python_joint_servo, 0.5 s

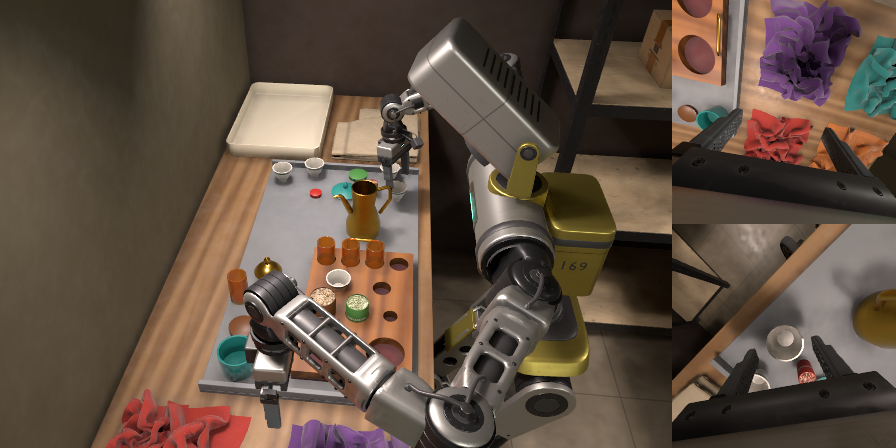R joints 71 104 -91 112 -87 77 -143, 243 -481 88, -14 8 -99, 50 87 0, 74. L joints 107 67 -96 103 -81 99 -144, 420 340 252, 0 0 -100, 0 100 0, 110. Torso joints 373. Base. Camera 274 881 1063, 8 -76 -65, -99 -10 0
right.servo_j([1.235, 1.814, -1.588, 1.950, -1.526, 1.346, -2.503])
right.gripper.move(0.074)
left.servo_j([1.874, 1.178, -1.671, 1.794, -1.417, 1.720, -2.518])
left.gripper.move(0.110)
torso.move(0.373)
base.move(0.000, 0.000, 0.000)

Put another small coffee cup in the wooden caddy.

right.servo_j([1.218, 1.805, -1.611, 1.945, -1.538, 1.301, -2.495])
